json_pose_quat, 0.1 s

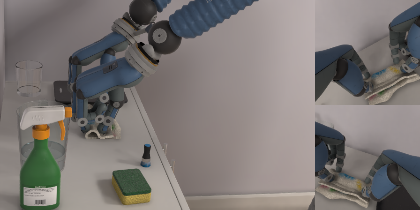R 885 -211 32, 4 29 -95, 100 -3 3, 4, tips 27 53 198, 29 96 200, 10 70 119, -18 65 107. L 888 -70 32, 3 -12 -99, -100 2 -3, 5, tips 27 -53 198, 29 -97 200, 11 -70 120, -18 -65 107. Camera 1049 1180 652, -23 -89 -40, -97 21 10
{"right": {"position": [0.885, -0.211, 0.032], "rotation": [0.093, -0.706, -0.692, -0.118], "gripper": 0.004, "thumb": [0.027, 0.053, 0.198], "index": [0.029, 0.096, 0.200], "middle": [0.010, 0.070, 0.119], "ring": [-0.018, 0.065, 0.107]}, "left": {"position": [0.888, -0.070, 0.032], "rotation": [0.030, 0.697, -0.715, 0.054], "gripper": 0.005, "thumb": [0.027, -0.053, 0.198], "index": [0.029, -0.097, 0.200], "middle": [0.011, -0.070, 0.120], "ring": [-0.018, -0.065, 0.107]}}

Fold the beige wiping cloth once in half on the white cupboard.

{"right": {"rotation": [0.093, -0.706, -0.692, -0.119], "gripper": 0.000, "thumb": [0.027, 0.057, 0.198], "index": [0.030, 0.090, 0.200], "middle": [0.011, 0.070, 0.119]}, "left": {"gripper": 0.000, "thumb": [0.026, -0.057, 0.198], "index": [0.030, -0.091, 0.201]}}
